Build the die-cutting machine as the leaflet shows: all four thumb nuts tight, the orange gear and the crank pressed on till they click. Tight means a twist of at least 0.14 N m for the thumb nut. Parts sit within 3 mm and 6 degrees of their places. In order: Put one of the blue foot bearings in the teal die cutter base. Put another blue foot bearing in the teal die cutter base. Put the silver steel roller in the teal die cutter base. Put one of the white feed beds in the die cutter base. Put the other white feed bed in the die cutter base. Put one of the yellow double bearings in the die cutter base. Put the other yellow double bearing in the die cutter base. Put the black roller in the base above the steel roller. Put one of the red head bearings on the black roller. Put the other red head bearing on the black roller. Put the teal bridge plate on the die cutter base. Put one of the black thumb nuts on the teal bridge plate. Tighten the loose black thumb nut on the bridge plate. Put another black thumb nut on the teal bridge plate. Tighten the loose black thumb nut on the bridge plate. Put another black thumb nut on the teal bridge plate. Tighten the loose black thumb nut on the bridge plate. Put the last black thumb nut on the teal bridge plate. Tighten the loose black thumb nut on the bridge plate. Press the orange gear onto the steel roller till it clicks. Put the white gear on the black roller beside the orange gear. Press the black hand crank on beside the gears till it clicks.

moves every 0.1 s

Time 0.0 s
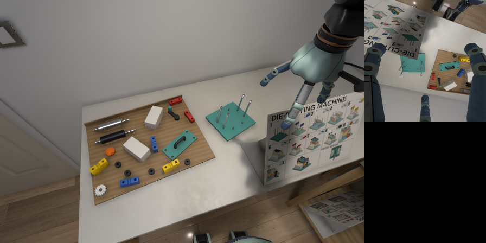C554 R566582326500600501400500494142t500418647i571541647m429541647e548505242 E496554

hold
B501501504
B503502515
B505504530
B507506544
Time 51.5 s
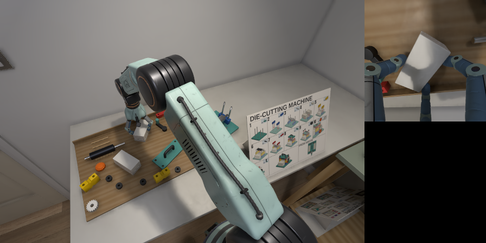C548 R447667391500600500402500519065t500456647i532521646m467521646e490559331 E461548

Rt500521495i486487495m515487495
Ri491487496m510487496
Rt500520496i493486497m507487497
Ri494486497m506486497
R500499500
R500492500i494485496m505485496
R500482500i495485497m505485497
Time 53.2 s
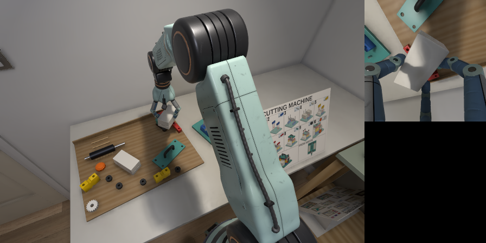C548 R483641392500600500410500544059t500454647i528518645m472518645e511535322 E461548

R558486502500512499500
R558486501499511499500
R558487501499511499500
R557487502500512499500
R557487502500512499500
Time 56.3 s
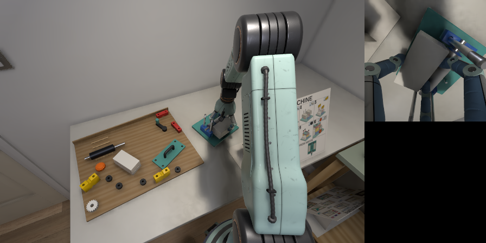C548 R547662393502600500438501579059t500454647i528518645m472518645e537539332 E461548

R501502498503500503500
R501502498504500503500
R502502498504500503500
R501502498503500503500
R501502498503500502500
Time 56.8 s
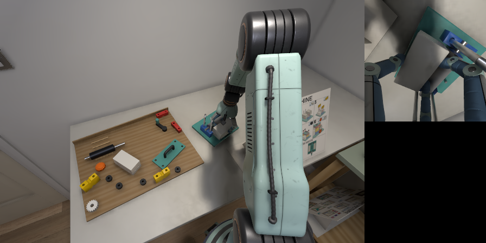C548 R548663392496600506438493578059t500454647i528518645m472518645e539537331 E461548

hold
hold
Ri487491495m513491495
R501500500500501501500
hold
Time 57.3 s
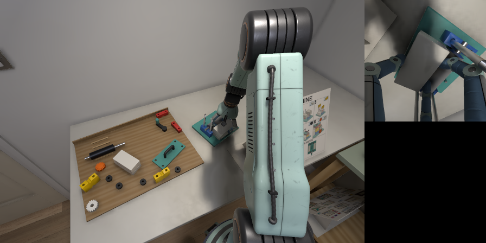C548 R548664392495600508439490578057t500455647i526519645m475519645e539537331 E461548

R500499500500500500500i490489496m508489496
Rt500516497i494493497m506493497
R500500500t500505499i499497499m502497499
R500500500t500499500i502500500m499500500
Rt500497500i504501500m497501500
Rt500495500i505502500m495502500
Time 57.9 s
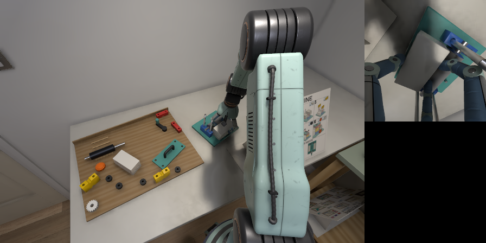C548 R548664392495600508439490578059t500452647i525520644m476521644e539537331 E461548

Rt500491500i517507502m482506502
Rt500493500i521507502m479507502
Rt500499500i522507502m478507501
Rt500505500i518507501m483506500
Ri514507500m487505500
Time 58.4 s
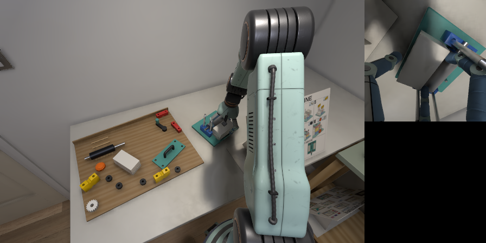C548 R548663392495600508439490578086t500447647i543523646m455524646e539536330 E461548

Ri511507500m491505500
R499500501499500499500i510508500m493505500
R498497502498500498500m495505501
R497494503496500497500i507508501m497504501
R497493503495500496500i504507501m500503501
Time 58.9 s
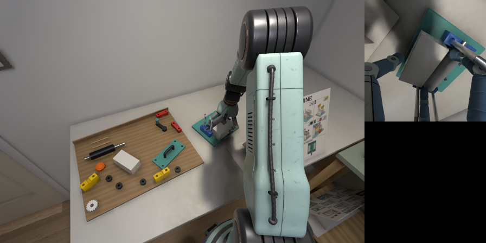C548 R548661392497600505438495579096t500450647i552527646m448528647e538536330 E461548

R498493503495499495500i499503500m506499500
R499494502496499496500i492496500m508497500
R499496501497500498500i491494500m507496500
Ri493495500
R500500500
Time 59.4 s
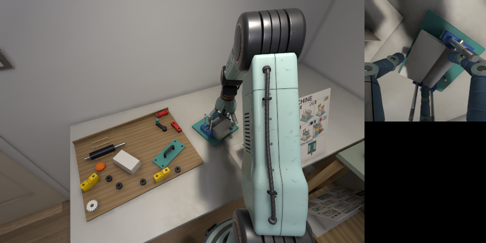C548 R547659393503600498438503578086t500450647i545526647m456525647e537537331 E461548

Ri498499500
R500499500
R500492500
R500481500
R500466500
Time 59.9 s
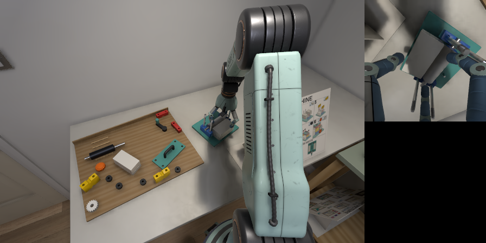C548 R547653393503600498438503578084t500450647i543525647m456525647e537535329 E461548

R499455500
R493455497500503500500
R484465493500506500500
R470482488500510499500
R458499483500513500500t500497500i502501500m498501500
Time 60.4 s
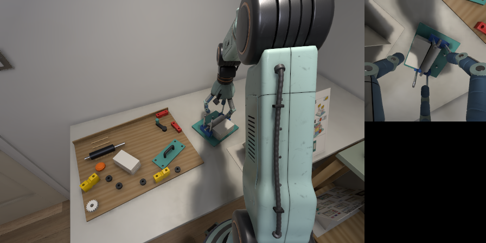C548 R538636389503600499447503585084t500450647i543525647m456525647e533526318 E461548

R451508480500516500500
R448510478500517500500
R447511478501517501500
R448511478501517501500
R449510478500517501500
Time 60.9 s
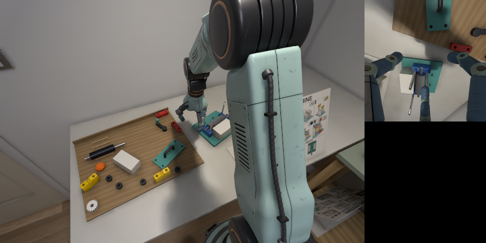C548 R510642377503600499476501597089t500447647i545526647m455526647e522524313 E461548

R449510478500517501500
R448511478501518501500
R448511478501518501500
R448511478500517501500
R448511479500517501500
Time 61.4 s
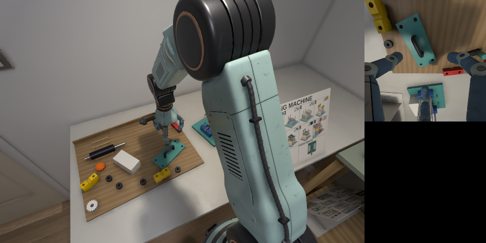C548 R481647365502600499509500600089t500447647i545526647m455526647e511525310 E461548

R448511479500517501500
R448510478500517501500
R448511478501517501500
R449510479501517501500
R452510480500516501500
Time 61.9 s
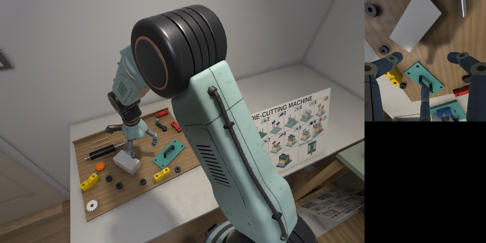C548 R453653354502600500540499592089t500447647i545526647m455526647e497531309 E461548

R458509482500514502500
R468507487500511502500
R480504492500507501500
R490502496
hold
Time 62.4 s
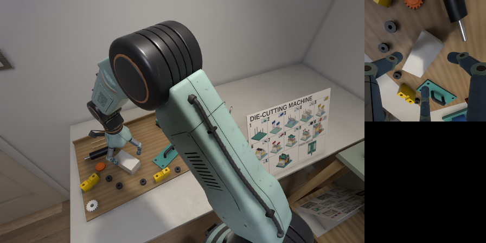C548 R440656349501600500553500585089t500447647i545526647m455526647e490535308 E461548

hold
hold
R501506500500501500500
R501513501500502500500
R501519501
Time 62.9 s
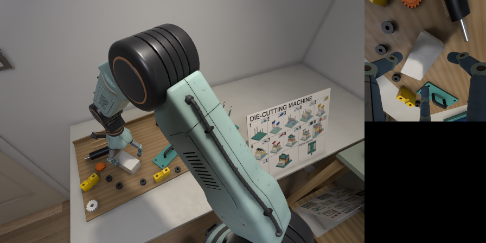C548 R441660349500600500554500584089t500447647i545526647m455526647e489537309 E461548

R501521500501501501500
R501518500
R500513500
hold
R500502500
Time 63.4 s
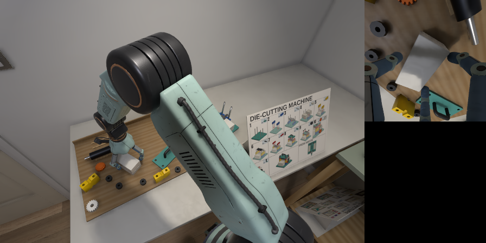C548 R441667349500600501554500584089t500447647i545526647m455526647e486540311 E461548

R500500500
Rt500505500i496498500m504498500
hold
Rt500505500i496497500
Rt500505500i496497500m504498500
Rt500505500i496497500m504498500
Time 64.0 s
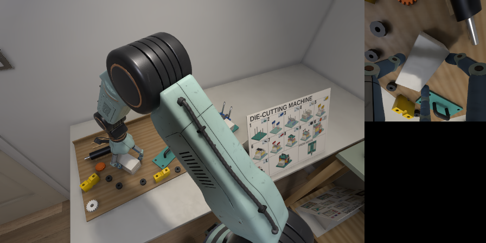C548 R441667349500600501554500584079t500453647i541523647m459524647e486540311 E461548

Rt500505500i496498500m504498500
Rt500499500i495498500m504497500
Rt500499500i500500499m505497500
Ri501500500
Rm505497500
Rt500505499i494496499m504497498
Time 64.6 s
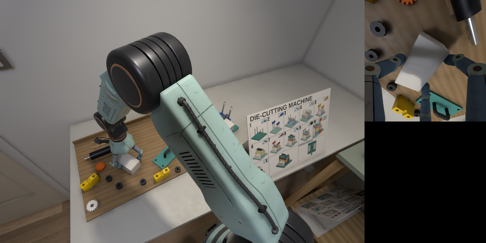C548 R441667349500600501554500584073t500453647i538523647m465521647e486540311 E461548

Rt500511498i486492497m511492496
Rt500517496i480488494m517489494
Rt500518496i484488495m516488495
Rt500521495i488488496m513487495
Rt500520496i494488498m507486497
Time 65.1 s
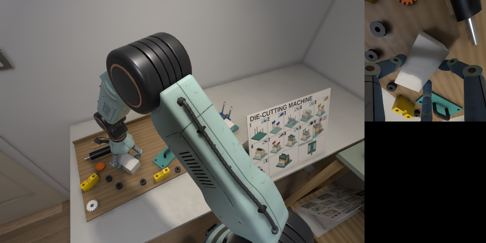C548 R441667349500600501554500584056t500455646i525519644m476519644e486540311 E461548

Rt500519496i496487498m505486497
Ri496486497m505485497
hold
R500495500i497486497m504484496
R501487501
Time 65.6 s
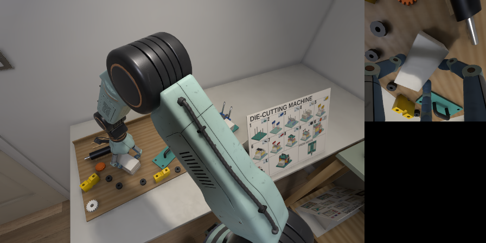C548 R441666349500600501554500584056t500454647i525518645m475518645e486540311 E461548

R508481505500504500500i498486498m502484497
R519477511500511500500
R529477518499517500500i499486498m501484497
R537482522500521500500
R541485525500523500500i501485497
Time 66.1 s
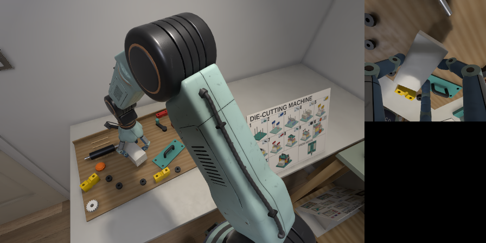C548 R453655356499600501572500569056t500453647i525517645m474517645e496533310 E461548

R541486525500523500500
R541485525500524500500
R541486525500524500500
R542485526500524500500
R542486525500524500500
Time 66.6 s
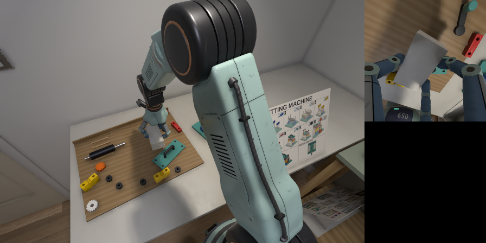C548 R475647370498600500595502530056t500452647i526516645m475516645e508528312 E461548

R541486525501523499500
R541486525501523499500
R541485525500524500500
R542485526500524500500
R541486525500523500500
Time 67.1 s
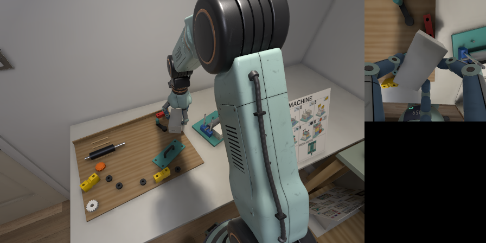C548 R498640383498600501599502486056t500452647i526516645m475516645e518526315 E461548

R541486525500523500500
R542486526500524500500
R542486525501524500500
R541486525501524500500
R541485525500524500500
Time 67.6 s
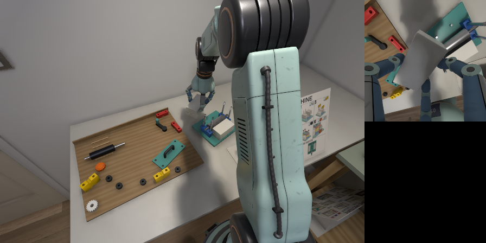C548 R521632397498600502583503444056t500452647i526516645m475516645e527528320 E461548

R538490524500522500500
R533499521500518500500
R524510514500513500500
R512521507500507500500
R504527502
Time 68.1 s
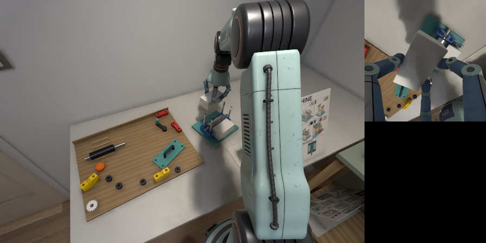C548 R536634406497600502563503422056t500452647i526516645m475516645e534533327 E461548

R500528500t500523495i501487498m501486497
R500527500
R500527499
R500527499
R500527500
